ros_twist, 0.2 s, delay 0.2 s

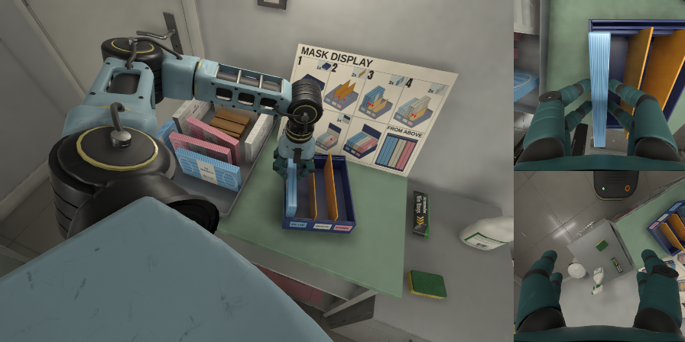R 440 -165 406, 0 0 -100, 0 100 0, 112, tips 19 -66 131, 19 66 131, -19 66 131, -19 -66 131. L 411 301 104, 0 0 -100, 72 -69 0, 18, tips 19 17 131, 19 -17 131, -19 -17 131, -19 18 131. Base. Head 51 54. Camera 99 57 640, 36 45 -81, 78 -62 0

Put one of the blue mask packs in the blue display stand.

right_twist: {linear: {x: 0.000, y: 0.000, z: 0.000}, angular: {x: 0.00, y: 0.00, z: 0.00}}
right_gripper: {position: 0.112}
right_thumb: {thumb_x: 0.000, thumb_y: 0.000, thumb_z: 0.000}
right_index: {index_x: 0.000, index_y: 0.000, index_z: 0.000}
right_middle: {middle_x: 0.000, middle_y: 0.000, middle_z: 0.000}
right_ring: {ring_x: 0.000, ring_y: 0.000, ring_z: 0.000}
left_twist: {linear: {x: 0.000, y: 0.000, z: 0.000}, angular: {x: 0.00, y: 0.00, z: 0.00}}
left_gripper: {position: 0.027}
left_thumb: {thumb_x: 0.000, thumb_y: 0.000, thumb_z: 0.000}
left_index: {index_x: 0.000, index_y: -0.005, index_z: 0.000}
left_middle: {middle_x: 0.000, middle_y: -0.006, middle_z: 0.000}
left_ring: {ring_x: 0.000, ring_y: 0.000, ring_z: 0.000}
cmd_vel: {linear: {x: 0.000, y: 0.000}, angular: {z: 0.00}}
head: {pan: 0.00, tilt: 0.00}
